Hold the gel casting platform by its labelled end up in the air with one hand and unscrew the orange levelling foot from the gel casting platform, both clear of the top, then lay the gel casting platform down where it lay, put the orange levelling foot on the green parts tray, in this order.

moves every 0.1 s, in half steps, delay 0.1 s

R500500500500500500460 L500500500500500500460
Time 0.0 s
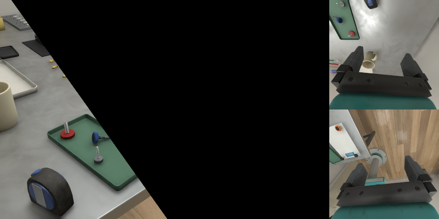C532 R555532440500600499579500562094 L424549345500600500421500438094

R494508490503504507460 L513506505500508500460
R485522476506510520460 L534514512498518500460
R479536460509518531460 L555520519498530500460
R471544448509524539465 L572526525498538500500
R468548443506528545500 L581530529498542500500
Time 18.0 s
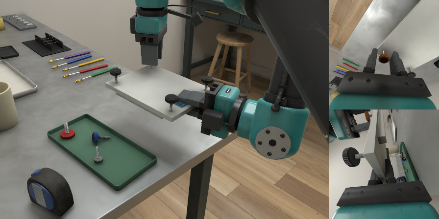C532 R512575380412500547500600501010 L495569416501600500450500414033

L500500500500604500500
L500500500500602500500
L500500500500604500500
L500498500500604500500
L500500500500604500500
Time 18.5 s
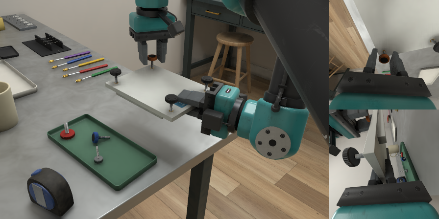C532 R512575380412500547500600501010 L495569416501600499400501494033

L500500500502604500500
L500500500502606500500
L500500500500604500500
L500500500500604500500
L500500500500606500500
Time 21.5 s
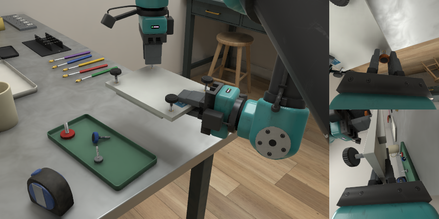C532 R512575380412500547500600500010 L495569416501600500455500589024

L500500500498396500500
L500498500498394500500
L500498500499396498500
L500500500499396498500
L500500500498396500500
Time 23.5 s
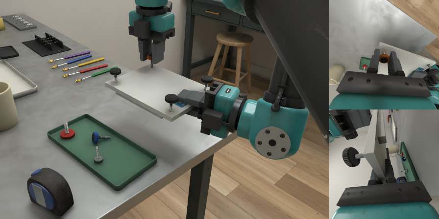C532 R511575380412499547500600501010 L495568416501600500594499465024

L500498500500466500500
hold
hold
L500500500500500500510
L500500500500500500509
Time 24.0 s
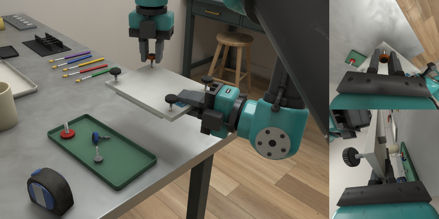C532 R512575380412500547500600501010 L495568416501600500598499480031

hold
hold
hold
L500500500500528500500
L500500500500570500500
L500502500500596500500
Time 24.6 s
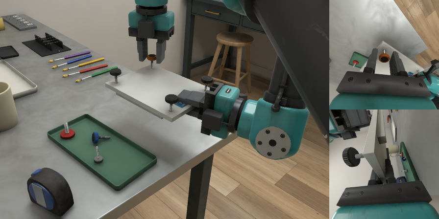C532 R512575380412500547500600501010 L495568416501600499585499447033

L500504500502602500500
L500502500502604500500
L500500498500606500500
L500500500500604500500
L500502500502604500500
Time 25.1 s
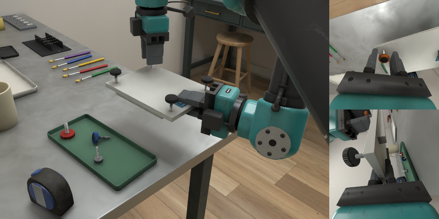C532 R512575380412500547500600501010 L495568416501600499512499401033

L500502500502604500500
L500500500500604500500
L500500500500604500500
L500500500500604500500
L500498500502602500500
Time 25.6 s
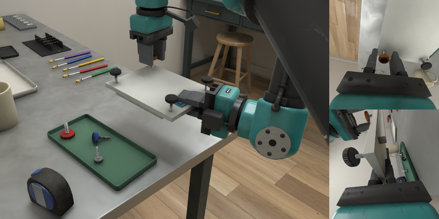C532 R512575380412500547500600501010 L495569416501600499423500436033

L500500500502602500500
L500500500500604500500
L500500500500604500500
L500500500500606500500
L500500500500604500500
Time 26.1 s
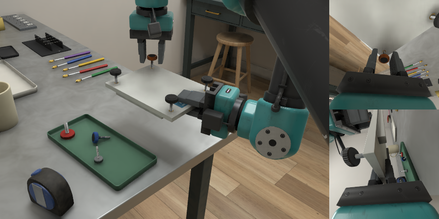C532 R512575380412500547500600501010 L495569416501600499408501539033

L500500500502604500500
L500500500502604500500
L500500500500604500500
L500500500500604500500
L500500500502604500500
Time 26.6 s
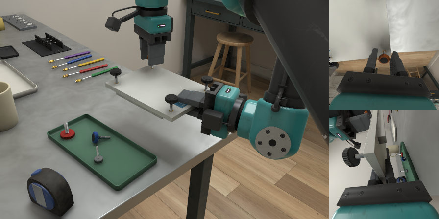C532 R512575380412500547500600501010 L495569416501600499473501596033

L500500500502604500500
L500500500500604500500
L500500500500604500500
L500500500502604500500
L500500500502604500500
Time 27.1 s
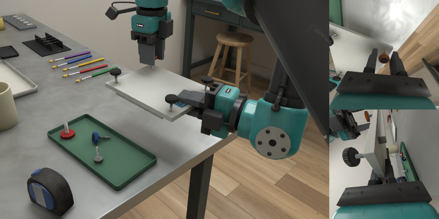C532 R512575380412500547500600501010 L495569416501600500573499568033

L500500500500604500500
L500500500500590500500
L500500500500552500500
L500500500500516500500
hold
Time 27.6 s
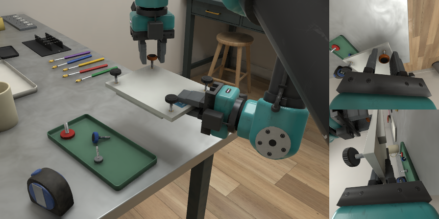C532 R512575380412500547500600501010 L495569416501600499598499521033

hold
L500500500500498500484
hold
L500500498
hold
L500500500500488500500
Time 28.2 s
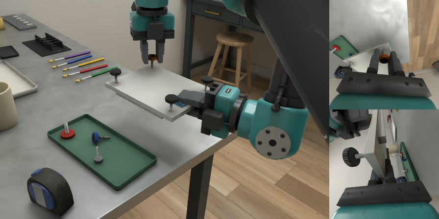C532 R512575380412500547500600501010 L495569416501600500598499522024

R500498502501500502500 L500500500500448500500
L500500500500412500504
L500500498498398500500
L500500498498396500500
L500500500498396500500
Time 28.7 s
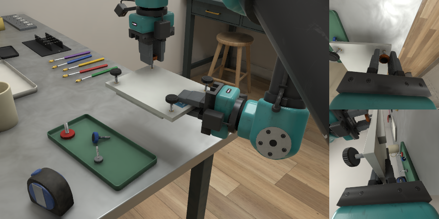C532 R512575380412500547500600500010 L495569416501600500563499577024

L500498500498394500500
L500498498498396501500
L500498498498396501500
R500498500 L500500500498396500500
L500500500498396500500
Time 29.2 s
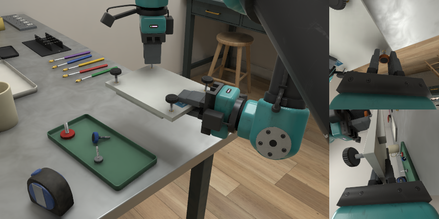C532 R512575380412499547500600500010 L495568416501600500469500595024

L500500500498396500500
L500498500498396500500
L500498500498396500500
L500498500498396500500
L500500500498394500500
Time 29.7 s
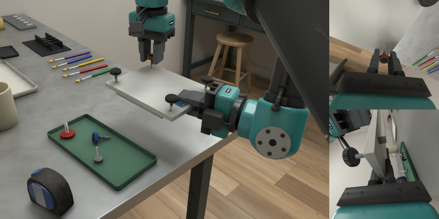C532 R512575380412500547500600501010 L495568416501600500401501515024

L500500500500398500500
L500500500500396500500
L500498500500396500500
L500498500498396500500
L500498500498394500500
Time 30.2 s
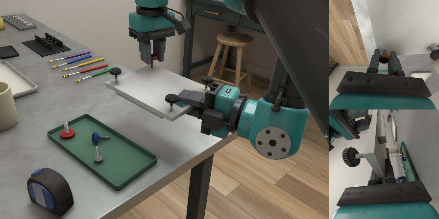C532 R512575380412499547499600501010 L495568416501600500426501433024

L500500500498396500500
L498498500498396501500
L498498500498396501500
L500498500498396500500
L500498500498394500500
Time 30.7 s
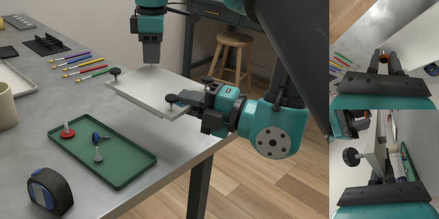C532 R512575380411499547500600501010 L495568416501600500526500403024

L500498500498396501500
L500498498498396500500
L500498498498394500500
L500498500498396500500
L500498500498432500500
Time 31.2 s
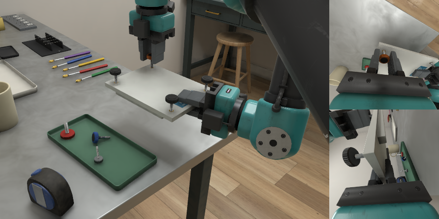C532 R512575380411499546500600501010 L495568416501600500592499460024

L500498500500474500500
hold
hold
L500500500500502500510
L500500500500500500509
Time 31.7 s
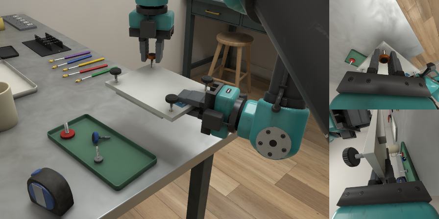C532 R512575380412499547500600501010 L495568416501600500598499480024

hold
hold
L500500500500504500500
L500500500500536500500
L500502500500578500500
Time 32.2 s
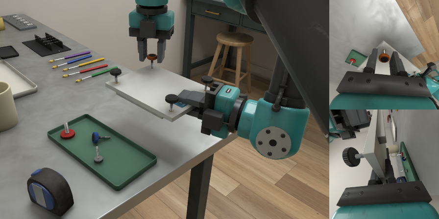C532 R512575380412500547500600500010 L495568416501600500592499461033

L500502500500598500500
L500502500500604500500
L500502500502604500500
L500502500502604500500
L500500498500604500500
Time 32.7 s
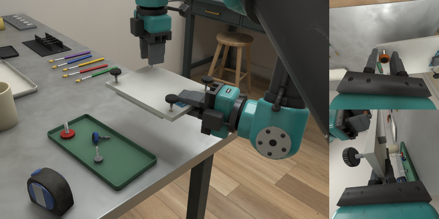C532 R512575380412500547500600500010 L495568416501600500528500404033

L500500500500606500500
L500500500500604500500
L500500500500604500500
L500500500502604500500
L500500500502604500500
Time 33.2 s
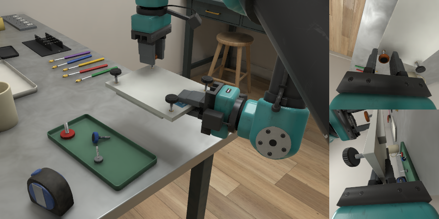C532 R512575380412500547500600500010 L495568416501600500435500424033

L500500500500604500500
L500500500500606500500
L500500500500604500500
L500500500500604500500
L500500500500604500500
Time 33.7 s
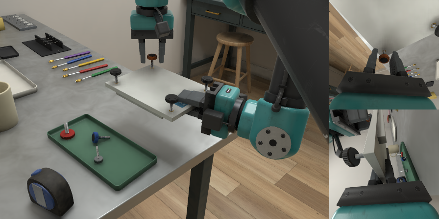C532 R512575380412500547500600500010 L495568416501600499403501523033

L500500500502606500500
L500500500502604500500
L500500500500604500500
L500500500500604500500
L500500500500602500500
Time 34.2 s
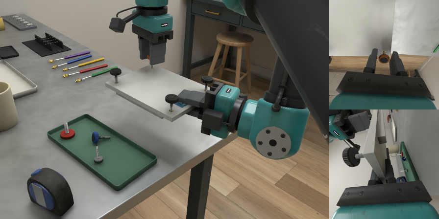C532 R512575380412500547500600500010 L495568416501600499458501591033

L500500500502604500500
L500500500502604500500
L500500500500604500500
L500500500500606500500
L500500500502604500500
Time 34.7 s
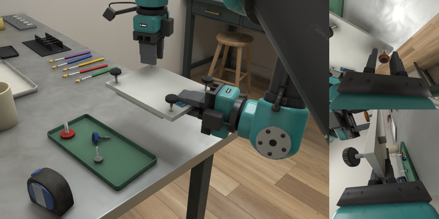C532 R512575380412500547500600500010 L495568416501600499554500584033

L500500500502602500500
L500500500500604500500
L500500500500584500500
L500500500500542500500
L500500500500512500500
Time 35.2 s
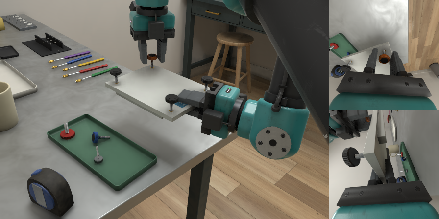C532 R512575380412500547500600500010 L495568416501600499597499522033

hold
hold
L500500498500498500484
L500500498500492500500
L500500500500456500500
L500500500500416500500
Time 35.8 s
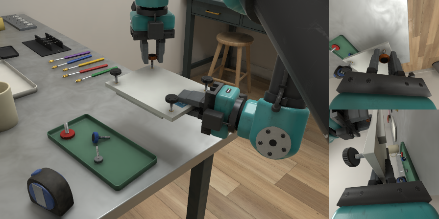C532 R512575380412500547500600500010 L495568416501600500596499528024

L500498500500398500500
L500498500498394500500
L500500500498396500504
L498500500498398500500
L498500500498394501500
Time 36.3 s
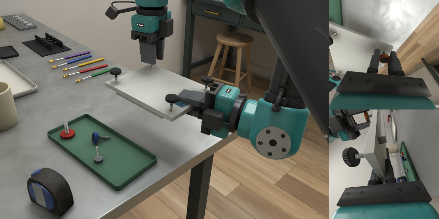C532 R512575380411500546500600500010 L495568416502600500522500598024

L500498500498396501500
L500498500498398500500
L500498500498396500500
L500500500498394500500
L500500498498396500500
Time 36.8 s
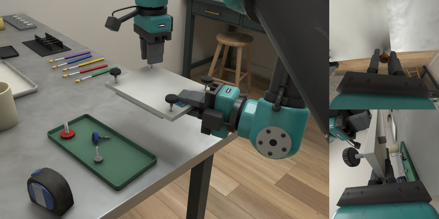C532 R512575380411500546500600501010 L495568416501600500430500571024

L500500498498396500500
L500498500498396500500
L500498500498398500500
L500500498498398500500
L500500498498396500500
